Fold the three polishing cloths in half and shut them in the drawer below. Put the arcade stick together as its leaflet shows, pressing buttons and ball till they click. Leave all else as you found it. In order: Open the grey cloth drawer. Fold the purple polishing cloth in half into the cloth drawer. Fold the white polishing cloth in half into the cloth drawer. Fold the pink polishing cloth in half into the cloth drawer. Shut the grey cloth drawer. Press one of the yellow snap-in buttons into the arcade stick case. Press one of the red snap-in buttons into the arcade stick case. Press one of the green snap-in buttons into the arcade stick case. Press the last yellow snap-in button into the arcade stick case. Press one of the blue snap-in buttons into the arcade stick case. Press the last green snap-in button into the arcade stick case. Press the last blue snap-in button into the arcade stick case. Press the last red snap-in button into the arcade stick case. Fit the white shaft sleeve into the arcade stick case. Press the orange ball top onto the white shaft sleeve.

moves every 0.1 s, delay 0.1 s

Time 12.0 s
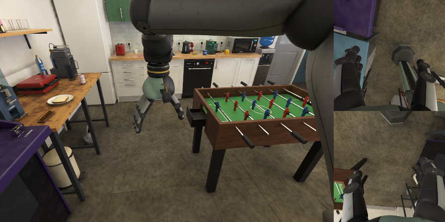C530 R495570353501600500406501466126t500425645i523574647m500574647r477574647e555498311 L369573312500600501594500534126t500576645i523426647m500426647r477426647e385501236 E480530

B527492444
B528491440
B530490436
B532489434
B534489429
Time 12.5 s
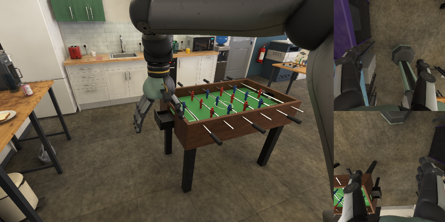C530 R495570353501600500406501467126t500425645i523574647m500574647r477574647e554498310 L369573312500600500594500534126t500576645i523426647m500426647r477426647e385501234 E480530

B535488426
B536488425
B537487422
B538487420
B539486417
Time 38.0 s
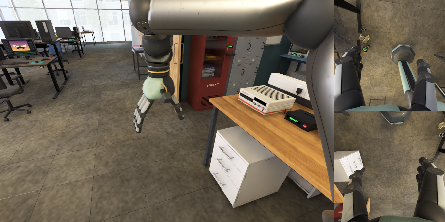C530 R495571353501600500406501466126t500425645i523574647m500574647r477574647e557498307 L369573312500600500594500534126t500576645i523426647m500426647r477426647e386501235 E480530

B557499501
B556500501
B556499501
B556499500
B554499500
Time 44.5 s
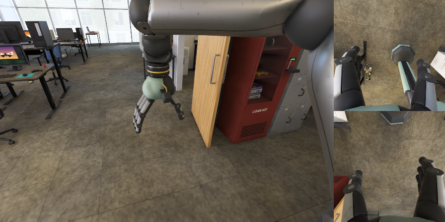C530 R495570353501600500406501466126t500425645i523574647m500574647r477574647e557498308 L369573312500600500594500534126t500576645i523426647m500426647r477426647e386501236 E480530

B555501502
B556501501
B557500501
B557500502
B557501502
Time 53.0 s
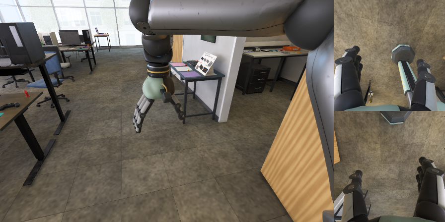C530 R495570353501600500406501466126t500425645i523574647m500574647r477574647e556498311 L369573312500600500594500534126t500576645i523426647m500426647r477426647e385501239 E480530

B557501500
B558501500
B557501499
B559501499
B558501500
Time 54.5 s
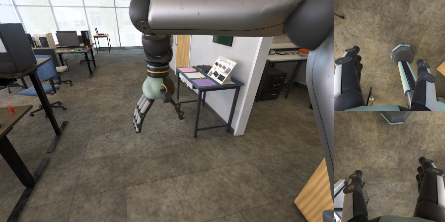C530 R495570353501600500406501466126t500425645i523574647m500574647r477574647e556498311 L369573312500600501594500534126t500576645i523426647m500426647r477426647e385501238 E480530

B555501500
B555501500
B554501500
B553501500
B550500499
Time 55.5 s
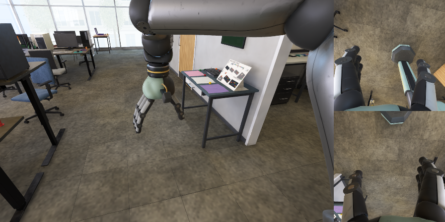C530 R495570353501600500406501466126t500425645i523574647m500574647r477574647e557498308 L369573312500600500594500534126t500576645i523426647m500426647r477426647e386501236 E480530

B543501500
B542500500
B541500500
B538501500
B537501500
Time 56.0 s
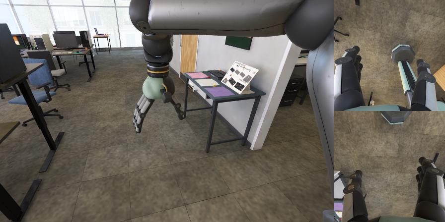C530 R495571353501600500406501466126t500425645i523574647m500574647r477574647e556498310 L369573312500600500594500534126t500576645i523426647m500426647r477426647e385501238 E480530

B535501500
B532501500
B531500500
B529500500
B526500500
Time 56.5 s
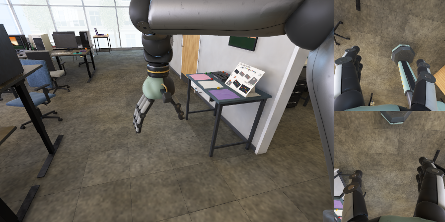C530 R495570353501600500406501466126t500425645i523574647m500574647r477574647e557498309 L369573312500600500594500534126t500576645i523426647m500426647r477426647e386501237 E480530

B525501500
B523501500
B521500500
B518500500
B516500500
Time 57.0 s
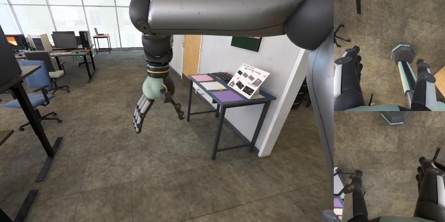C530 R495570353501600500406501466126t500425645i523574647m500574647r477574647e557498309 L369573312500600500594500534126t500576645i523426647m500426647r477426647e386501237 E480530

B514500500
B512500500
B509500500
B507500500
B505500500
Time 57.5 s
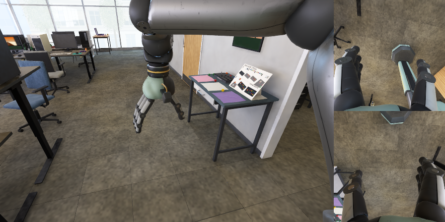C530 R495570353501600500406501466126t500425645i523574647m500574647r477574647e556498310 L369573312500600500594500534126t500576645i523426647m500426647r477426647e385501238 E480530

hold
B501500500
B502501500
B505501500
B508500499
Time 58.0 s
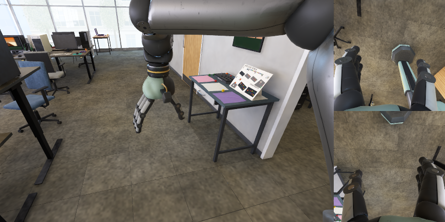C530 R495570353501600500406501466126t500425645i523574647m500574647r477574647e556498311 L369573312500600501594500534126t500576645i523426647m500426647r477426647e385501239 E480530

B510500499
B512500500
B515501500
B517501499
B519501499
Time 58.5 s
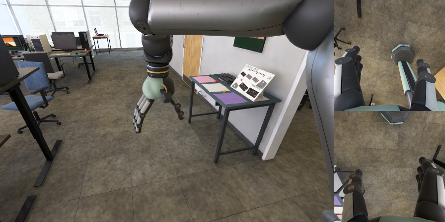C530 R495571353501600500406501466126t500425645i523574647m500574647r477574647e556498311 L369573312500600500594500534126t500576645i523426647m500426647r477426647e385501239 E480530

B522500499
B524501499
B526501499
B529501499
B531501499
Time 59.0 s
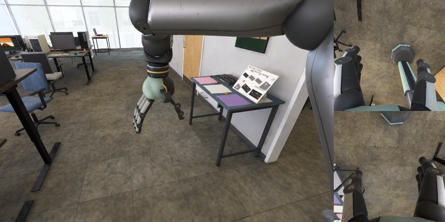C530 R495571353501600500406501466126t500425645i523574647m500574647r477574647e556498309 L369573312500600500594500534126t500576645i523426647m500426647r477426647e386501237 E480530

B532501499
B535501499
B537501498
B539502498
B540502499
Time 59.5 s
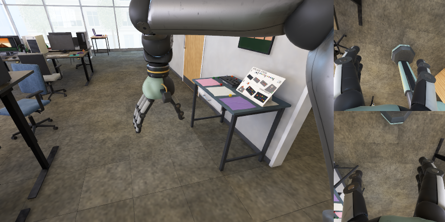C530 R495570353501600500406501466126t500425645i523574647m500574647r477574647e557498309 L369573312500600500594500534126t500576645i523426647m500426647r477426647e386501237 E480530

B542502499
B544501498
B546501498
B548502498
B549502498
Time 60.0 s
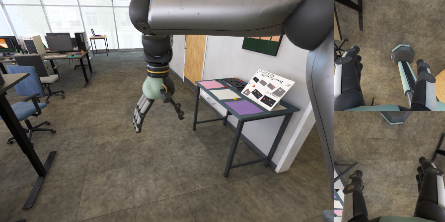C530 R495570353501600500406501466126t500425645i523574647m500574647r477574647e556498311 L369573312500600501594500534126t500576645i523426647m500426647r477426647e385501239 E480530

B550502498
B551502498
B553502498
B553502498
B553502498
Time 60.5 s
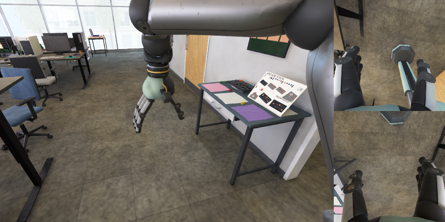C530 R495570353501600500406501466126t500425645i523574647m500574647r477574647e557498308 L369573312500600500594500534126t500576645i523426647m500426647r477426647e386501236 E480530

B555502498
B557502498
B557502498
B558502498
B558502498
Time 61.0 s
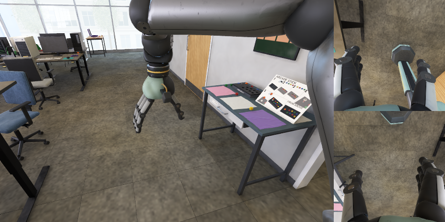C530 R495570353501600500406501466126t500425645i523574647m500574647r477574647e557498308 L369573312500600500594500534126t500576645i523426647m500426647r477426647e386501236 E480530

B557502498
B559502497
B558502497
B559502498
B559502498
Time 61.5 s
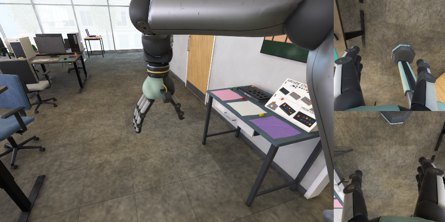C530 R495570353501600500406501466126t500425645i523574647m500574647r477574647e557498308 L369573312500600500594500534126t500576645i523426647m500426647r477426647e386501235 E480530

B559502498
B558502498
B558502498
B557502498
B557502498
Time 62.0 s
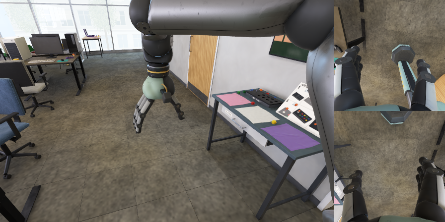C530 R495571353501600500406501466126t500425645i523574647m500574647r477574647e557498307 L369573312500600500594500534126t500576645i523426647m500426647r477426647e386501235 E480530

B555502498
B554502498
B555502498
B554502498
B552502498
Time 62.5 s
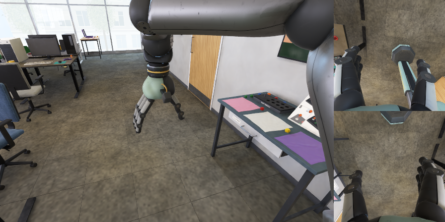C530 R495570353501600500406501466126t500425645i523574647m500574647r477574647e556498310 L369573312500600500594500534126t500576645i523426647m500426647r477426647e385501238 E480530

B551502498
B549502498
B547501498
B547501498
B545502498
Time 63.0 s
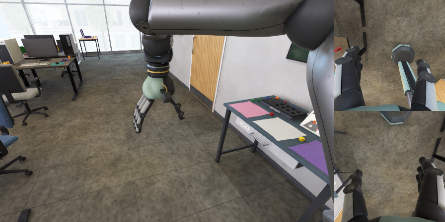C530 R495570353501600500406501466126t500425645i523574647m500574647r477574647e556498310 L369573312500600500594500534126t500576645i523426647m500426647r477426647e385501238 E480530

B544502498
B542501498
B540501499
B537502499
B535502499
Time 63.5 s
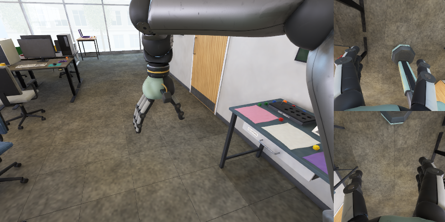C530 R495571353501600500406501466126t500425645i523574647m500574647r477574647e557498308 L369573312500600500594500534126t500576645i523426647m500426647r477426647e386501236 E480530

B533501498
B532501499
B529501499
B528501499
B525501499
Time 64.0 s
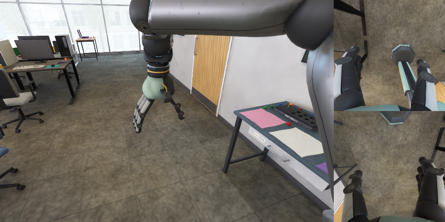C530 R495571353501600500406501466126t500425645i523574647m500574647r477574647e556498310 L369573312500600500594500534126t500576645i523426647m500426647r477426647e385501238 E480530

B523501499
B520501499
B518500499
B516500499
B514501500
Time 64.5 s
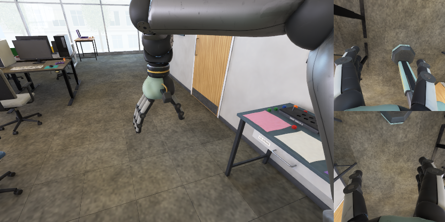C530 R495570353501600500406501466126t500425645i523574647m500574647r477574647e557498309 L369573312500600500594500534126t500576645i523426647m500426647r477426647e385501237 E480530

B511501500
B508500500
B506500500
hold
B502500499
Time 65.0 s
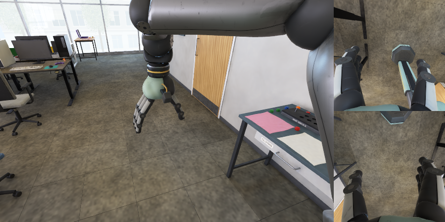C530 R495570353501600500406501466126t500425645i523574647m500574647r477574647e556498310 L369573312500600500594500534126t500576645i523426647m500426647r477426647e385501238 E480530

B503500497
B506501493
B509501489
B513502485
B517502481
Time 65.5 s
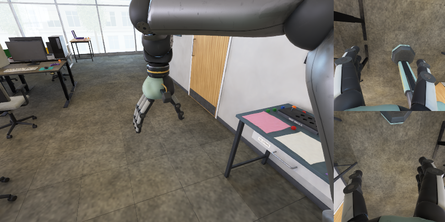C530 R495570354501600500406501466126t500425645i523574647m500574647r477574647e555498311 L369573312500600501594500534126t500576645i523426647m500426647r477426647e385502238 E480530

B520502477
B524502473
B526503469
B530503465
B533503463
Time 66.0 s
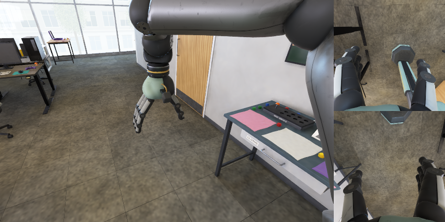C530 R495570354501600500406501466126t500425645i523574647m500574647r477574647e556498311 L369573312500600501594500534126t500576645i523426647m500426647r477426647e385502239 E480530

B536503459
B538504455
B541504453
B544504450
B546504447
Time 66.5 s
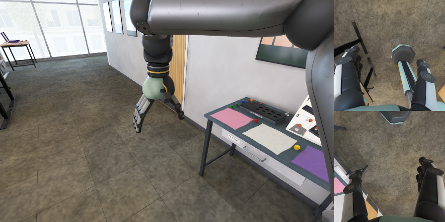C530 R495570353501600500406501466126t500425645i523574647m500574647r477574647e555498310 L369573312500600500594500534126t500576645i523426647m500426647r477426647e386502234 E480530

B548504445
B551504441
B552504440
B553503439
B554503438
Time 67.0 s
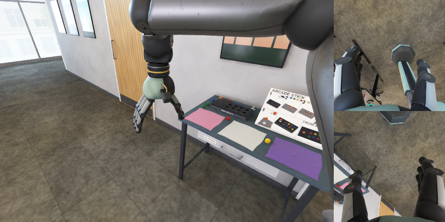C530 R495571353501600500406501466126t500425645i523574647m500574647r477574647e557498311 L369573312500600500594500534126t500576645i523426647m500426647r477426647e386501239 E480530

B555504436
B557505434
B556504435
B558504433
B557504434
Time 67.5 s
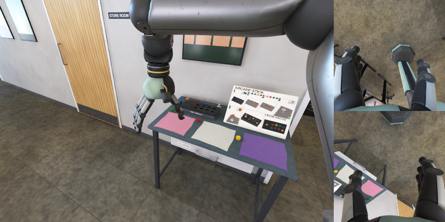C530 R495570353501600500406501466126t500425645i523574647m500574647r477574647e557498311 L369573312500600500594500534126t500576645i523426647m500426647r477426647e386501239 E480530

B557504435
B557504434
B557504434
B556504436
B555504437
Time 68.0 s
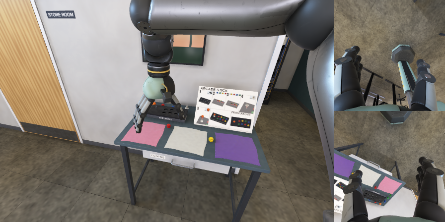C530 R495570353501600500406501466126t500425645i523574647m500574647r477574647e556498309 L369573312500600500594500534126t500576645i523426647m500426647r477426647e386501233 E480530

B554504438
B552504440
B550504442
B548504444
B547504446
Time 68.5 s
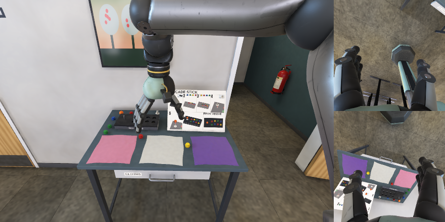C530 R495571353501600500406501466126t500425645i523574647m500574647r477574647e556498309 L369573312500600500594500534126t500576645i523426647m500426647r477426647e386501233 E480530

B544504449
B541504452
B539503455
B537503458
B534503462
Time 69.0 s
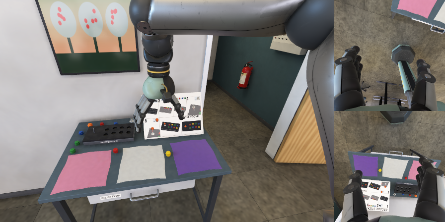C530 R495570353501600500406501466126t500425645i523574647m500574647r477574647e556498310 L369573312500600500594500534126t500576645i523426647m500426647r477426647e385501238 E480530

B530503465
B527503469
B523503473
B520502476
B516502481
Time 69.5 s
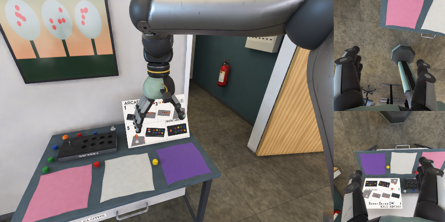C530 R495570353501600500406501466126t500425645i523574647m500574647r477574647e557498310 L369573312500600500594500534126t500576645i523426647m500426647r477426647e385501238 E480530

B514502484
B510501488
B506501493
hold
hold
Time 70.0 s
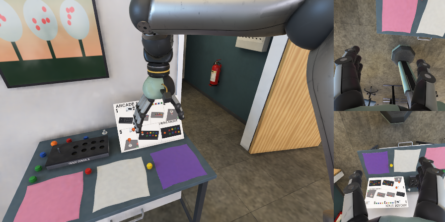C530 R495571353501600500406501466126t500425645i523574647m500574647r477574647e556498310 L369573312500600500594500534126t500576645i523426647m500426647r477426647e385501237 E480530

hold
hold
hold
hold
hold
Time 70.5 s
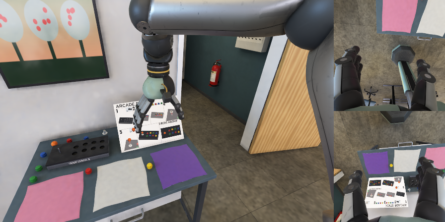C530 R495570353501600500406501466126t500425645i523574647m500574647r477574647e556498311 L369573312500600500594500534126t500576645i523426647m500426647r477426647e385501239 E480530

hold
hold
E507505
E529521
E556542
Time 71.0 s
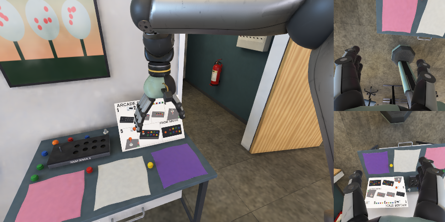C531 R497570353501600500405501468126t500425645i523574647m500574647r477574647e557498310 L371573314500600501594500533126t500576645i523426647m500426647r477426647e385501240 E481531

E574556
R501500499 E570553
E547535
hold
hold
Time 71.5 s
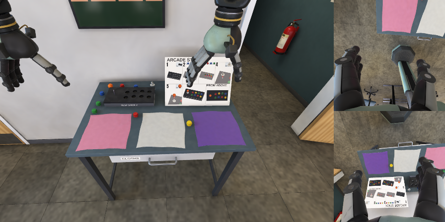C545 R537565350501600499400501499126t500425645i523574647m500574647r477574647e581492289 L405567352500600501600500502126t500576645i523426647m500426647r477426647e396495277 E499544

hold
hold
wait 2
R499504497501498499500t500502500i500498500m500498500r500498500
R497510496502495498500t500505500i500495500m500495500r500495500e499499500
R495517495503492497500t500508500i500492500m500492500r500492500e499498499
